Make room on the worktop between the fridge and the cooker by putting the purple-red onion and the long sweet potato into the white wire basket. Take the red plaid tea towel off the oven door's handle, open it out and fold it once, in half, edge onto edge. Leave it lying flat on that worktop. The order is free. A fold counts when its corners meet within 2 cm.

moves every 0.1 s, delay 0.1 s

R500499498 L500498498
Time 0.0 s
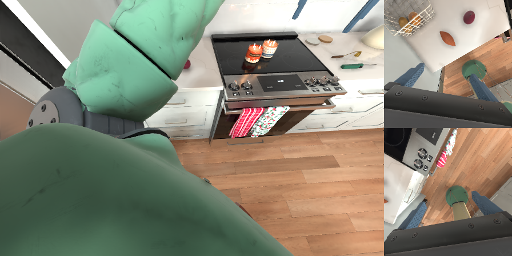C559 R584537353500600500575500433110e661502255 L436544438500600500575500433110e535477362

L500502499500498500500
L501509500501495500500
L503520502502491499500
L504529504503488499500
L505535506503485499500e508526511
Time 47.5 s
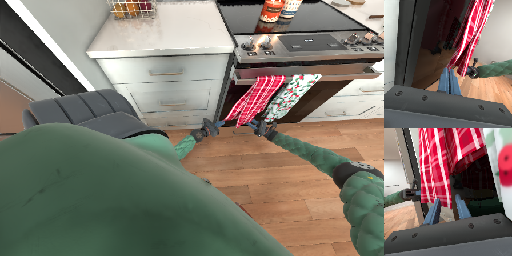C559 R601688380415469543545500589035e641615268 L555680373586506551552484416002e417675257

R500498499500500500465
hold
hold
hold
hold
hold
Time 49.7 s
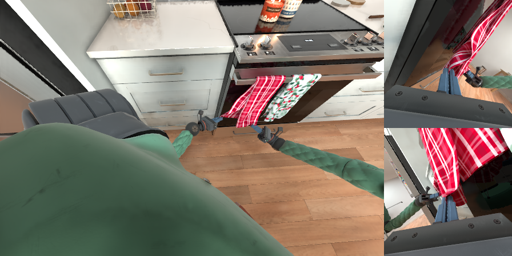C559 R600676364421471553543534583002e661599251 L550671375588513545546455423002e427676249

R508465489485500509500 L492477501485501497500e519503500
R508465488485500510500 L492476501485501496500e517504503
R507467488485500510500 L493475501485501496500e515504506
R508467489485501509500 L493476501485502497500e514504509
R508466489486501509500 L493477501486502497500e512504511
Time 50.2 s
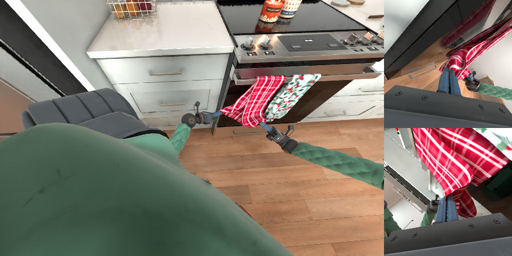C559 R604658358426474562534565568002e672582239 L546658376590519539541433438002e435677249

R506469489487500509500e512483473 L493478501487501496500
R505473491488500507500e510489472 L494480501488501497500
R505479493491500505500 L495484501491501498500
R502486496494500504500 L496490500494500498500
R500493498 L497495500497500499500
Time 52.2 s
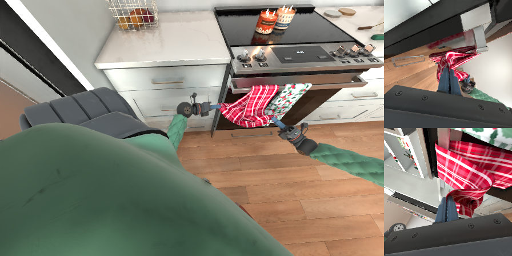C559 R608640352431479569523584548002e679570224 L542645377592523531535417457002e440681255

R499479500e499482503 L499480500e502480502
R499478500e499481503 L499479500e502480502
R498479500e499481503 L499479500e502480502
R498478500e499481503 L499478500e502480502
R499478500e499481503 L499478500e502480503
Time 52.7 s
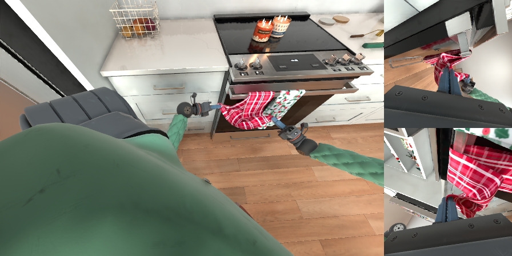C559 R608640352431479569523584548002e679570224 L542645377592523531535417457002e440681255

R499479499e499481503 L498479500e502480502
R499478500e499481503 L498479500e503480502
R499476500e499480503 L499477500e503480503
R499478500e499481503 L499478500e502480503
R499477500e499480503 L499477500e502480503
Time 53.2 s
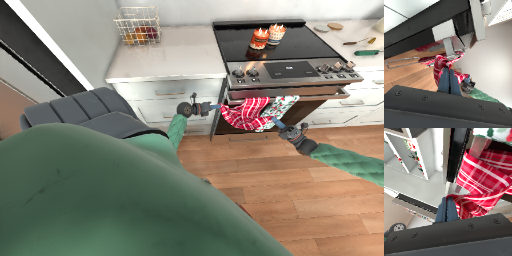C559 R608640352431479569523584548002e678570224 L542645377592523531535417457002e440681255

R498478500e499481503 L499478500e503480503
R498479500e499482503 L499480500e503480502
R499478499e499481503 L498479500e502480502
R499478499e499480503 L498478499e502480503
R499479500e499481504 L499479499e502481503
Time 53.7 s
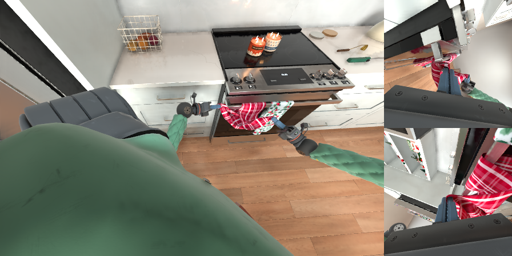C559 R608640352431479569523584549002e678570224 L542645377592523531535417457002e440680254

R498479500e499482504 L499479500e503481503
R498480500e499483503 L499480500e503481503
R499478500e499482503 L499478500e503481503
R499478500e499481503 L498479500e503481503
R499477500e499481503 L498478500e503481504
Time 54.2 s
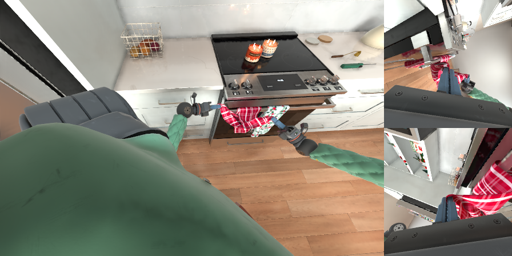C559 R608640352431479569523584549002e678570224 L542645376592523531535417457002e440680254

R498479500e499482503 L499480500e503481503
R498478500e499481504 L499478500e503480503
R499478500e499481504 L498479500e503480503
R499478500e499481503 L498479500e503481504
R499479499e499482503 L499479500e503481504
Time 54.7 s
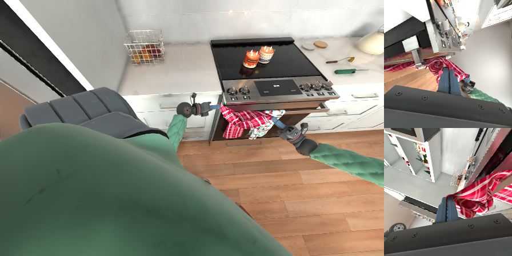C559 R608640352431479569523584549002e678570224 L542645376592523531535417457002e440680254

R498479499e499482504 L499479500e503480503
R498479500e499481504 L498479500e503480503
R498479500e499482504 L498479500e503481503
R499477500e499481503 L499478500e503481504
R499477500e499481503 L499478500e503481504
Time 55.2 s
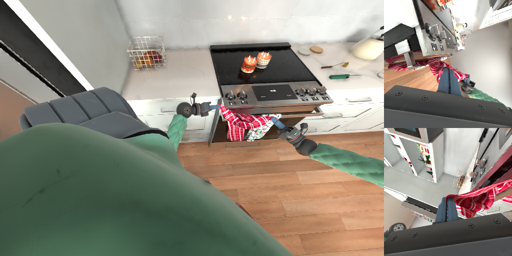C559 R608640352431479569523584548002e678570224 L542645376592523531535417457002e440680254

R499478500e499481504 L498478500e503481504
R498479500e499481504 L498479500e503481503
R498481500e499483504 L499481499e503481503
R498482500e498484505 L499483499e503480502
R499486499e498486506 L498486500e503482501
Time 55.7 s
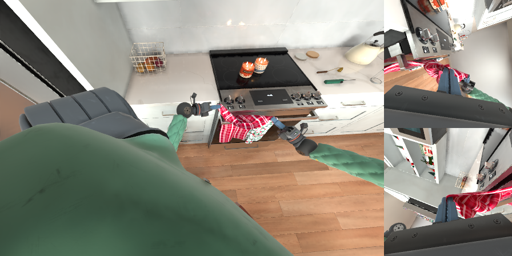C559 R608640352431479569523584548002e678570224 L542646376592523531535417457002e439680254

R499490499e498490505 L498490500e503488503
R499492500 L498493500e503494504
L499495500
hold
hold
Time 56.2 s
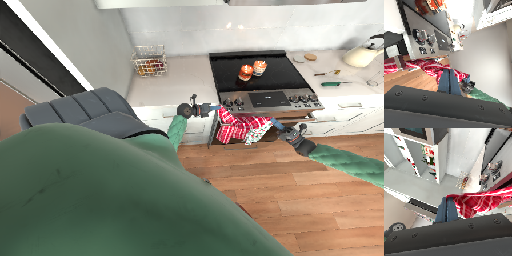C559 R608642352431479569523584548002e678570225 L542647376592523531535417457002e439679253

hold
hold
hold
hold
hold
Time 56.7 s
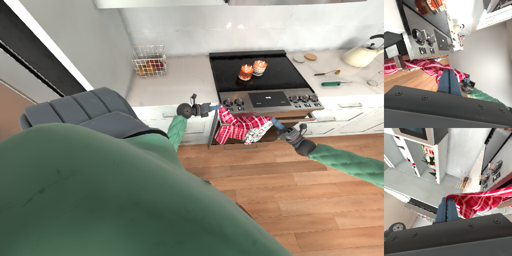C559 R608642352431479569523584548002e678570225 L542647376592523531535417457002e439679253

hold
hold
hold
hold
hold
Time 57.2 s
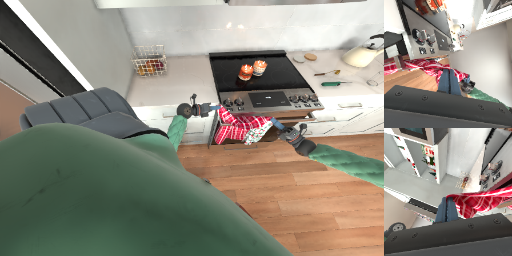C559 R608642352431479569523584548002e678570225 L542647376592523531535417457002e439679253

hold
hold
hold
hold
hold
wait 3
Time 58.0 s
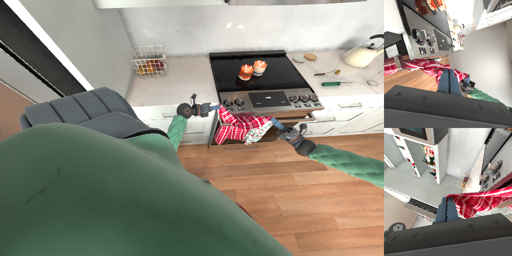C559 R608642352431479569523584548002e678570225 L542647376592523531535417457002e439679253

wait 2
L498499500
hold
R497497500499500500500 L497497500499500499500
R495493502498500501500 L493493501498500498500
R491487505497499503500 L487486504496500497500
R485478509495499505500 L479477507493499495500
R480470513492499507500 L472470509490499493500
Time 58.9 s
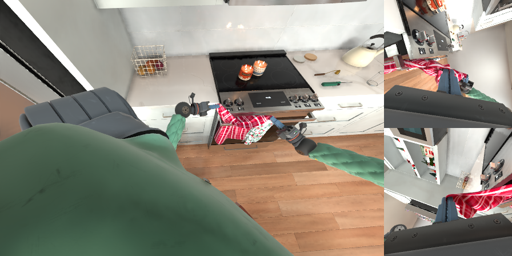C559 R606639353431479569520586546002e678568225 L539644377593522530533415460002e438679255

R478465515490498509500 L466464511487499492500e498503522
R475461517490498510500 L462459512486500491500e498503528
R474460518490498510500 L462457512486500491500e496503531
R474461517489498510500e497480517 L463458512486500491500e494502532
R475460517489498510500e497480517 L463458512485500491500e493500534
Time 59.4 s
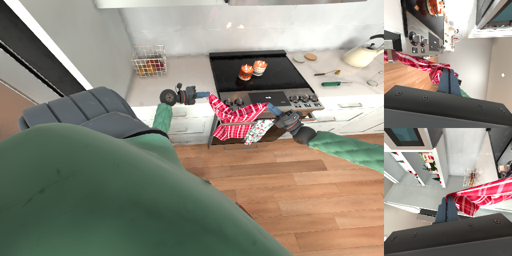C559 R595621361432480571504595531002e678559230 L522624383595515527521404482002e435680265

R475461516490498510500e496483517 L464459512486500491500e492499536
R474461516490499510500e495484518 L464459511486501491500e490498538
R475462516490499510500e495484517 L464459511486501492500e489497539
R475460515490498511500e494484518 L462457511485501492500e487495540
R475461515490498511500e494485518 L464458511485502492500e486493540
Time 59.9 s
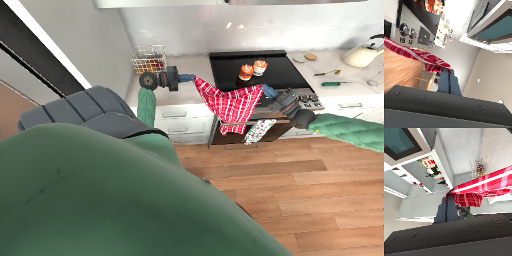C559 R581600371434482573484598510002e677549237 L502602390597507523505401510002e428679283

R475460515490499511500e493485519 L464458511485502492500e485491541
R475460516490499510500 L464458510485502492500
R475461515490498510500 L465458510485502492500
R476460514491499511500 L465457510485502492500
R476460514491499511500e491486520 L465458509485503492500e482485538
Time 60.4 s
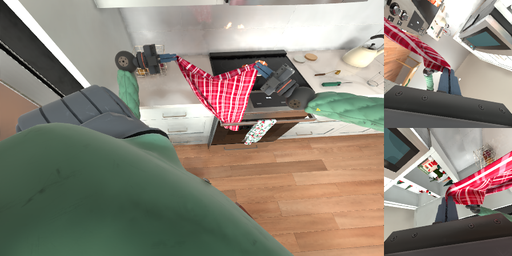C559 R568579380435483574465593490002e674541246 L482579396598499518492408539002e418674303

R477461514490499511500e489482521 L465458509485503493500e482483537
R475460514490499511500e489483521 L465457509485503493500
R476462514491499511500e488487522 L466460508486503493500
R478470513491499510500e488489521 L468468505487501494500
R482480512491499509500e488493520 L471481502489497495500
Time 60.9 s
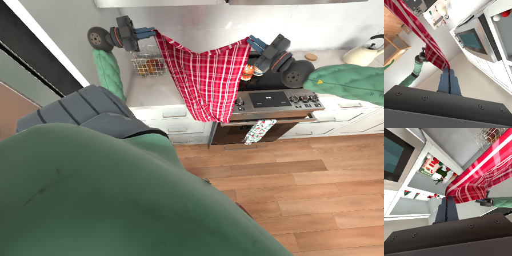C559 R555559389437483576447580473002e669532255 L463558402599491514484424564002e407664321

R487496510492500508500 L476500496492492497500
R492510509493500507500 L480517491496489499500
R496521508493500507500 L484530487498485501500
R498527509493501507500 L486537488499483502500
R498525514494502506500e490520519 L487536494500484502500e523518453
